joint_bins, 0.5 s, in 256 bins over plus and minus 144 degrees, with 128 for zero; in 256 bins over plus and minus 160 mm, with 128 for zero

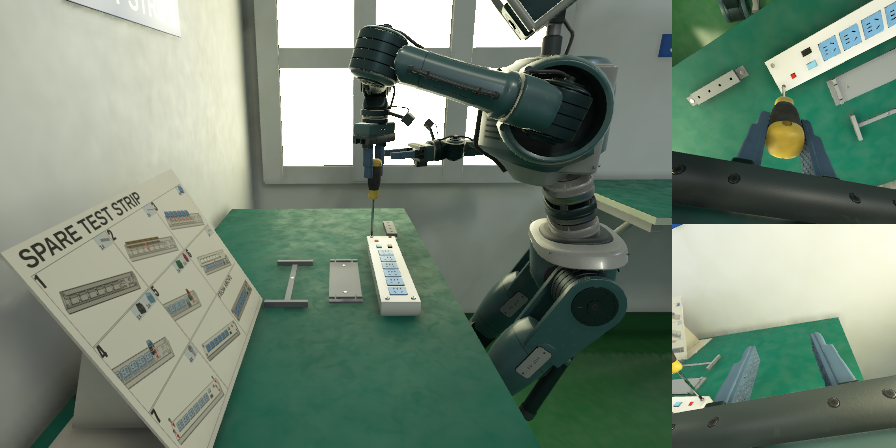R joints -51 55 29 136 -47 3 -77, 397 -295 204, 90 44 -6, 44 -90 -2, 58. L joints 108 14 -101 100 -75 81 -122, 399 -6 202, 1 0 -100, 43 90 1, 32. Torso joints 387. Base. Camera 208 1062 402, 25 -92 -30, -97 -26 0

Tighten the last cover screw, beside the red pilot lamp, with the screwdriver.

128 128 128 128 128 128 128 135 131 127 126 128 131 127 153 0 127 128 128 128
